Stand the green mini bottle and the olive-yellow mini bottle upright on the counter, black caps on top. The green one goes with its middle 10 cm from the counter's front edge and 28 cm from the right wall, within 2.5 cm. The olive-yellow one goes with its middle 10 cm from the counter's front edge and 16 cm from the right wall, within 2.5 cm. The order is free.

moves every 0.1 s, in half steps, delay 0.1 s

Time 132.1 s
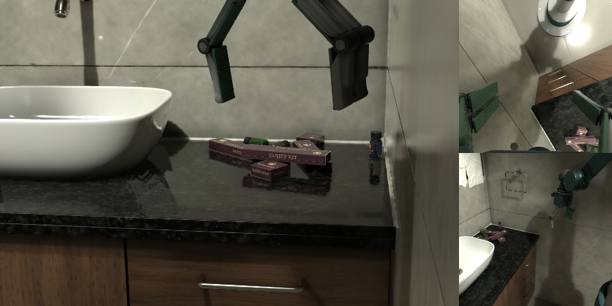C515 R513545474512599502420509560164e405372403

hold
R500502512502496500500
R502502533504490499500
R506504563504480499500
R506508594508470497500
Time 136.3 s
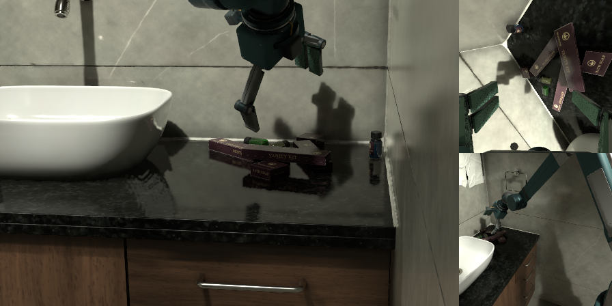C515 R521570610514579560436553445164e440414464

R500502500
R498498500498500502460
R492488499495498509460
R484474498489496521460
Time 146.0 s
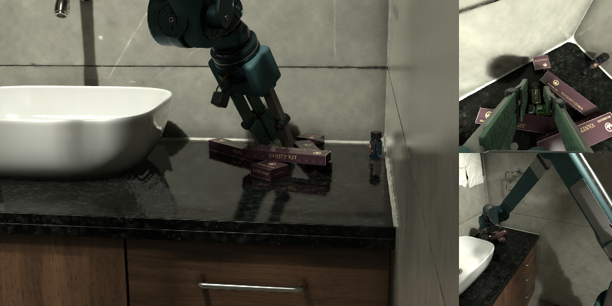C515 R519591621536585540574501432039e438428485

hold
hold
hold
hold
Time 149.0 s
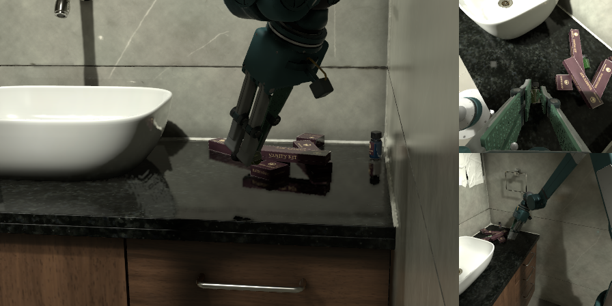C515 R504580557465587535570500572022e449411451

R496554481
R499536494498494502515
R500520500
hold
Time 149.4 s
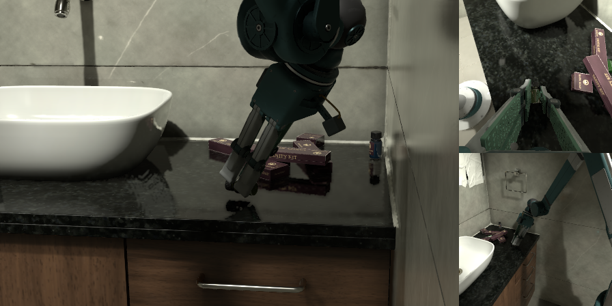C515 R502590552457584532559500581022e457417455

hold
hold
hold
hold
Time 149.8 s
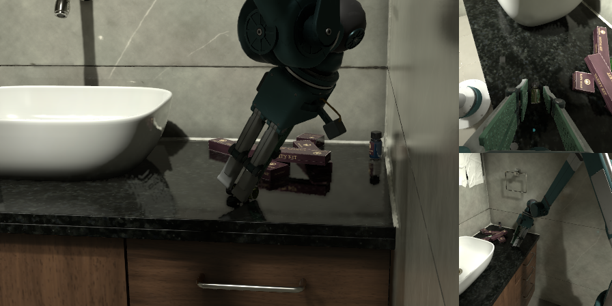C515 R503591552457585532559500581038e457417455

hold
R498496502491500489500
R494494503483500477500
R487500506473500464500
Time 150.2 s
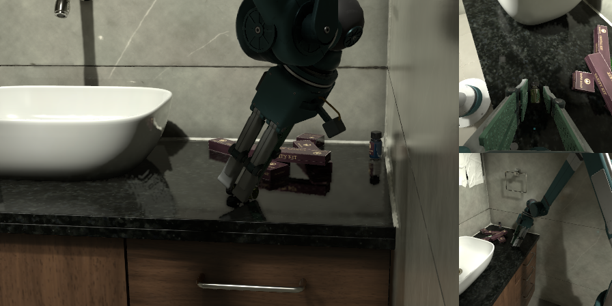C515 R503591552460587529559500581038e455416455

R489510509464500451500
R484508512459500442500
R486504510458500440500
R485496510458500440500
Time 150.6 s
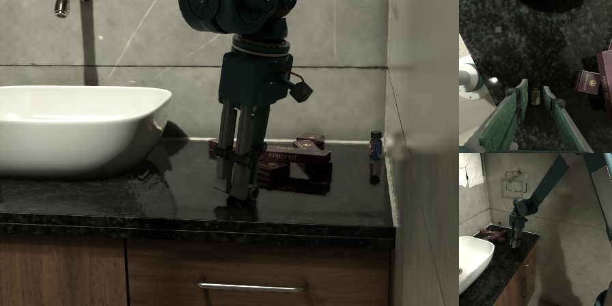C515 R500592553490599506559501581038e440411459

R486490510458500440500
R488488511461500446500
R491490509467500457500
R493494505478500471500
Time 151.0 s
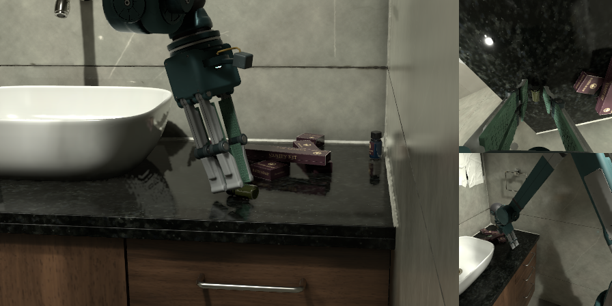C515 R497590555531592478559500581038e427414472

R494498503488500484500
R498500502495502493500
hold
R502500500498500500500
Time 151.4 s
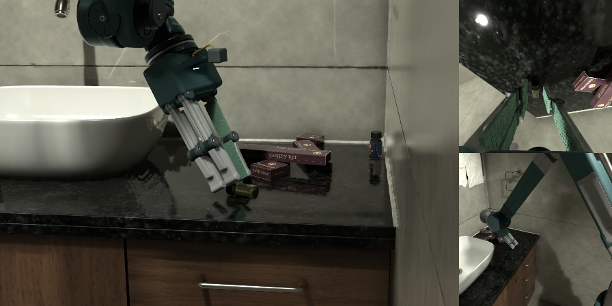C515 R496589556544584469559499581038e424418479

hold
R500500500
hold
hold
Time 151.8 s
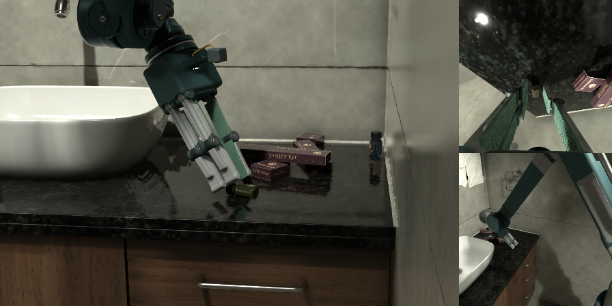C515 R496589556544584468559500581038e424418479

R500506498500496500500
R502512498500494500475
R502510498
hold
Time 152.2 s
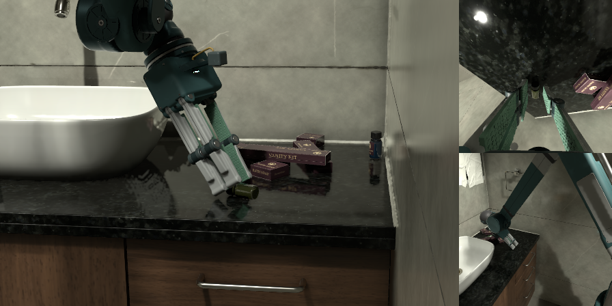C515 R497591556545584469557500582038e424418479

hold
hold
hold
hold
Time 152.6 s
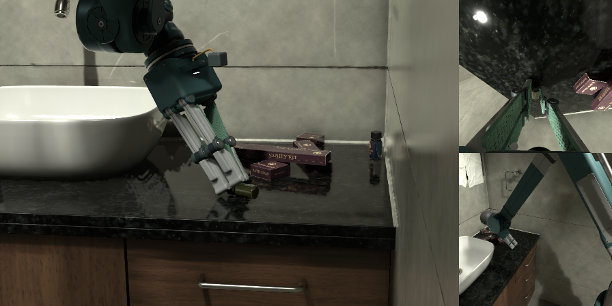C515 R497591556545584469557500582019e424418480

hold
R506492499507504507500
R512484498514508516500
R521476493527516528500
R529472492536524533500
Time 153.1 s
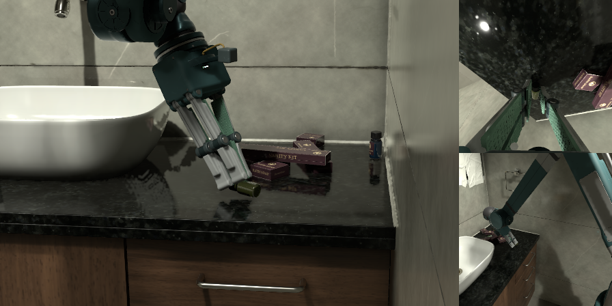C515 R498589556536589473561499579019e426416476

R536474487544530536500
R538480485548532537500
R541482481550534535500
R539484479550536533500
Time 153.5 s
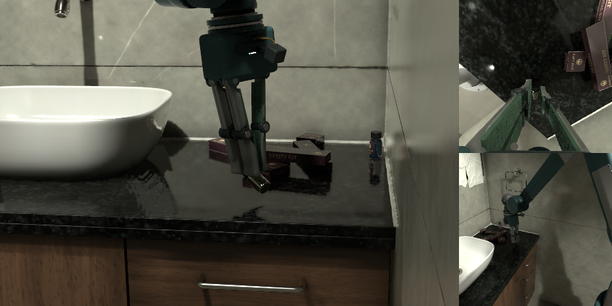C515 R506584553507600497578496562019e433409460

R535490477551536527500
R534496474551536523500
R532500472552538521500
R530502472554536519500
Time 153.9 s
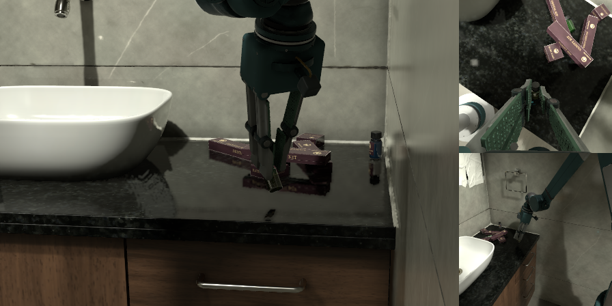C515 R514582548491593535593495536019e441405446

R526504471556534518500
R522510469554532515500
R518514472553526513500
R513516476545520508500
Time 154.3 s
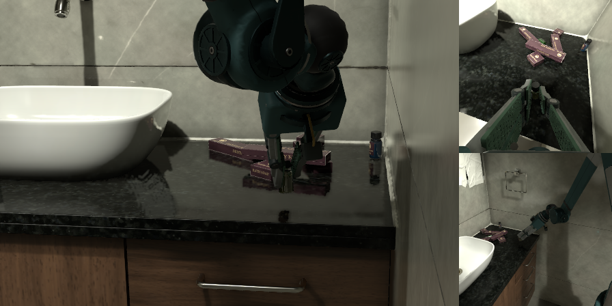C515 R519584542495569572600498509019e452407439

R508522483528510504500
R501524492510502503500
R500516500
hold
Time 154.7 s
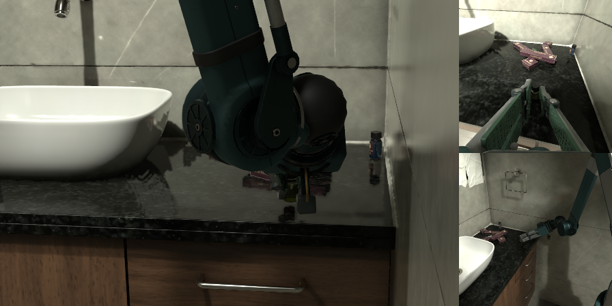C515 R521588539499553585600500501019e467416441

R500500500498500500500
hold
R500502500500500500525
hold
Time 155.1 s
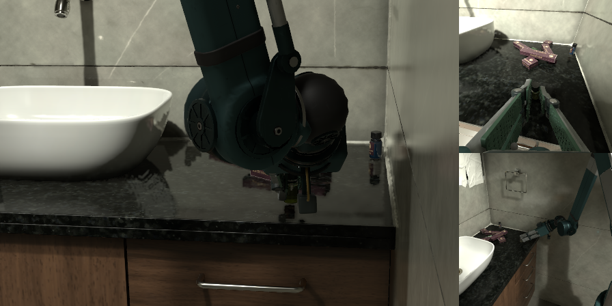C515 R521588539499554584600500501019e467416441

hold
hold
hold
hold
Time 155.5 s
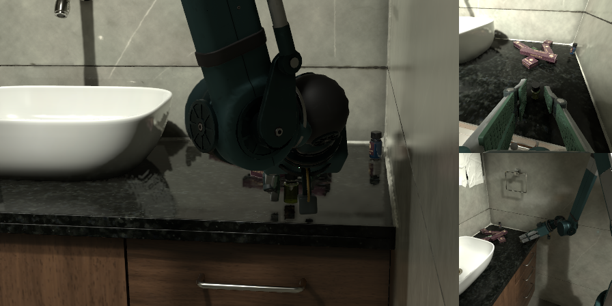C515 R521589539498554584600500502044e467417441

hold
hold
R500484486
R499468478498502502522
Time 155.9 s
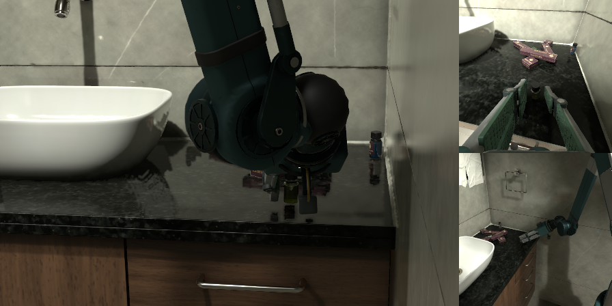C515 R521588539498554584600500502044e467417441

R499462506482512512500
R501468551468522526500
R498478587459528531500
R500492605456534528500
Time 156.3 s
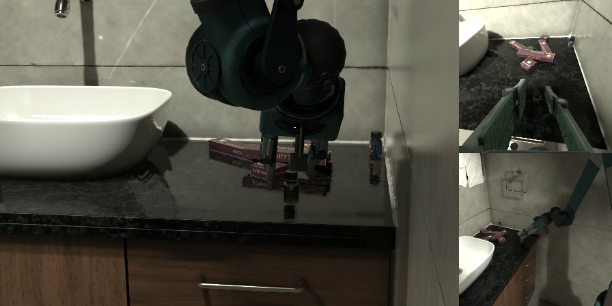C515 R521581543498568573599514490055e455408437

R497498615456538526500
R498498617456542524500
R498498621455546520500
R497498625455548516500
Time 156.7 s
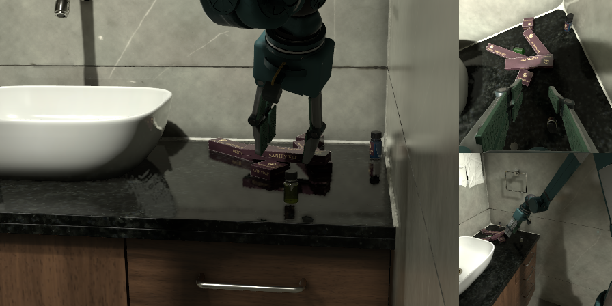C515 R520580568498589545587524456066e444408449

R500498623458546512500
R498500617460542509500
R499500615465538503500
R498500617472532500500
